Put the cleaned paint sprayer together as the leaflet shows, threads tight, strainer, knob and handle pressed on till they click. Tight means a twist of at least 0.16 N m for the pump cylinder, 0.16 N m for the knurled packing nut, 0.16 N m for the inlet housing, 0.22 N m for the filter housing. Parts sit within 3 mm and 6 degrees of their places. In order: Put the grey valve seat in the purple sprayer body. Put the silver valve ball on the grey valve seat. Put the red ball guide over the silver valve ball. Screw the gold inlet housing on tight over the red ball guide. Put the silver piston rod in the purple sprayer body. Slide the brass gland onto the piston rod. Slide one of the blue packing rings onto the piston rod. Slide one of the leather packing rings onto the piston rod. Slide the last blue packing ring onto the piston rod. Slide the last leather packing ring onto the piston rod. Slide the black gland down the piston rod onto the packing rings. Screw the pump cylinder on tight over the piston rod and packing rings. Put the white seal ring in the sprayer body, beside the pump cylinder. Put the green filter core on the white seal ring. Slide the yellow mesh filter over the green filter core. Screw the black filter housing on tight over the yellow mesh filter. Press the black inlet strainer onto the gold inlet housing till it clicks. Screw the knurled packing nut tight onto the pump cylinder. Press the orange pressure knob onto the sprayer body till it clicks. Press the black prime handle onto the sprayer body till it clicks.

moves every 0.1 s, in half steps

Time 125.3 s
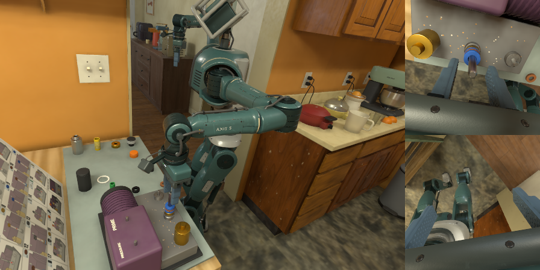C529 R473571575500600500498500600110e517514635 L492617368499600500450500587041e563556391

L491440547e504498504
L484474576e500506500
L481510590e498504498
L482536594e491500495
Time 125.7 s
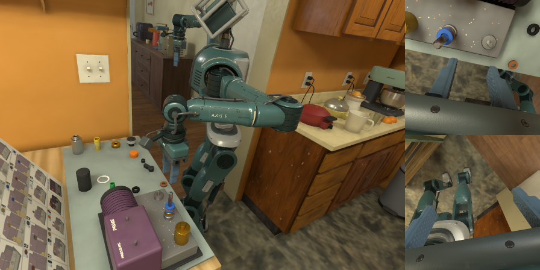C529 R473571575500600500498500600110e517513635 L489614384500600499450500587043e564556391

L481552592e483502490
L481556588
L481558586
L483560586
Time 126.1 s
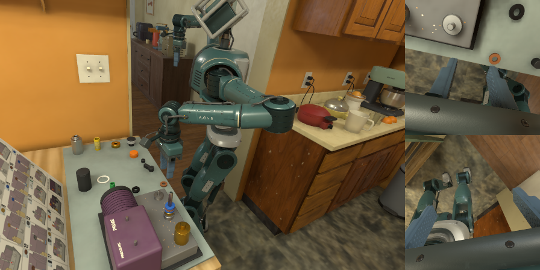C529 R473571575500600500498500600110e517514635 L485624400500600500450500587043e558556388

L483562584
L487564568
L491564545e448510481
L496554523
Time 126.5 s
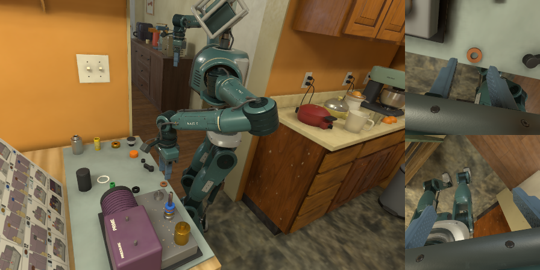C529 R473571575500600500498500600110e517514635 L482639415500600500450500587043e546557383

L499538508
L500522500
hold
L500500500
